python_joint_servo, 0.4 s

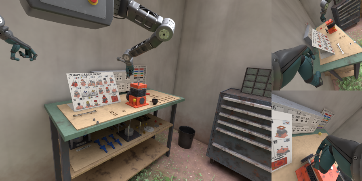R joints -66 41 28 126 5 -55 81, 227 -532 246, 1 0 -100, 58 -82 0, 3, tips 17 34 106, 18 59 108, 6 45 62, -10 43 56. L joints 30 70 -56 133 75 -50 -23, 341 160 361, -1 0 -100, -26 97 0, 30, tips 15 -16 107, 16 -78 108, 6 -44 74, -10 -40 66. Torso joints 699. Base. Camera -677 209 425, 71 -66 -24, -67 -74 6
right.servo_j([-1.158, 0.716, 0.481, 2.206, 0.092, -0.962, 1.418])
right.gripper.move(0.003)
right.move_thumb(0.017, 0.034, 0.106)
right.move_index(0.018, 0.059, 0.108)
right.move_middle(0.006, 0.045, 0.062)
right.move_ring(-0.010, 0.043, 0.056)
left.servo_j([0.517, 1.227, -0.975, 2.313, 1.302, -0.866, -0.397])
left.gripper.move(0.030)
left.move_thumb(0.015, -0.016, 0.107)
left.move_index(0.016, -0.078, 0.108)
left.move_middle(0.006, -0.044, 0.074)
left.move_ring(-0.010, -0.040, 0.066)
torso.move(0.699)
base.move(0.000, 0.000, 0.000)

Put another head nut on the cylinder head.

right.servo_j([-1.184, 0.573, 0.731, 2.047, 0.710, -0.598, 0.414])
right.gripper.move(0.000)
right.move_thumb(0.018, 0.038, 0.103)
right.move_index(0.020, 0.052, 0.105)
left.servo_j([0.517, 1.226, -0.975, 2.313, 1.300, -0.867, -0.396])
left.move_ring(-0.010, -0.040, 0.065)
